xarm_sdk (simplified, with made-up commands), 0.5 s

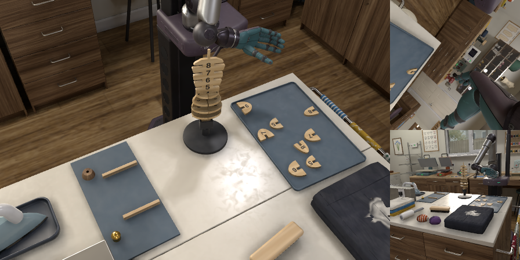R 426 52 1105, 84 52 -18, -55 80 -26, 96, tips 15 -12 123, 21 106 124, 4 106 126, -13 107 122, -29 104 102. Base. Camera 1203 -714 1950, -56 34 -75, 51 86 1
arm.set_servo_cartesian([425.5, 51.8, 1105.3, -124.2, 71.8, -91.0])
arm.set_gripper_position(850)
arm.move_thumb(15.1, -12.1, 122.7)
arm.move_index(21.5, 105.7, 124.1)
arm.move_middle(3.5, 106.4, 125.7)
arm.move_ring(-12.7, 106.6, 121.6)
arm.move_little(-28.5, 104.4, 102.2)
base.move(0.0, 0.0, 0.0)

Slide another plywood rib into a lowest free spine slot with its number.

arm.set_servo_cartesian([440.0, 119.8, 1110.1, -127.5, 66.8, -87.8])
arm.move_thumb(14.9, -12.9, 122.8)
arm.move_index(21.4, 105.8, 124.1)
arm.move_ring(-12.6, 105.8, 121.8)
arm.move_little(-28.1, 104.2, 102.5)
base.move(-0.1, -0.2, 0.0)
